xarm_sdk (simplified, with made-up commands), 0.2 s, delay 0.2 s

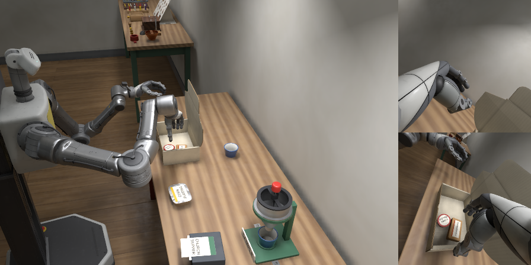R 629 -128 959, 0 0 -100, 57 82 0, 89, tips 10 -1 134, 25 104 136, 7 103 136, -11 104 131. L 684 211 1000, 70 -70 -16, -71 -66 -23, 25, tips 15 -30 134, 25 -71 135, 7 -72 136, -11 -72 131. Base. Camera 220 -1410 1832, 33 77 -55, 92 -38 1
right.set_servo_cartesian([628.9, -128.2, 958.6, 179.8, 0.2, 145.0])
right.set_gripper_position(726)
right.move_thumb(10.1, -1.2, 134.2)
right.move_index(25.2, 103.7, 135.9)
right.move_middle(6.6, 103.4, 135.7)
right.move_ring(-11.4, 103.9, 131.3)
left.set_servo_cartesian([683.7, 210.9, 1000.4, -124.1, -73.8, -101.9])
left.set_gripper_position(208)
left.move_thumb(15.2, -29.9, 134.1)
left.move_index(24.7, -71.3, 135.5)
left.move_middle(6.6, -71.5, 135.6)
left.move_ring(-11.2, -72.2, 131.3)
base.move(0.0, 0.0, 0.0)

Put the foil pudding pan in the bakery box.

right.set_servo_cartesian([608.0, -220.2, 935.2, 179.7, 0.0, 125.0])
right.set_gripper_position(826)
right.move_thumb(8.7, -7.5, 134.2)
right.move_index(25.2, 109.8, 135.9)
right.move_middle(6.6, 109.7, 135.7)
right.move_ring(-11.4, 110.2, 131.3)
left.set_servo_cartesian([683.5, 210.2, 1000.8, -124.3, -73.8, -101.7])
left.set_gripper_position(207)
left.move_thumb(14.7, -29.9, 134.1)
left.move_index(24.7, -71.5, 135.9)
left.move_middle(6.5, -71.3, 134.9)
base.move(-0.1, -0.1, 0.0)
